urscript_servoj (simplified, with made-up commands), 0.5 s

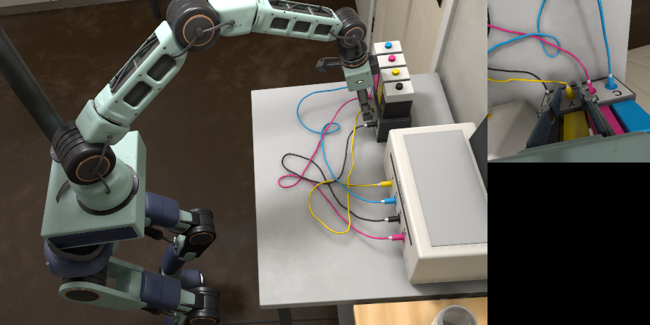R joints -27 53 -17 66 11 51 16, 690 184 862, 21 -2 -98, 8 100 -1, 36. Torso joints 300. Camera 413 -670 1902, -5 58 -82, 99 -9 -12
servoj([-0.4641, 0.9276, -0.2949, 1.1490, 0.1912, 0.8950, 0.2764])
rq_move(189)
set_torso([0.300])

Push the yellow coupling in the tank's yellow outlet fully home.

servoj([-0.5066, 0.7858, -0.3111, 1.2619, 0.1671, 0.9248, 0.2918])
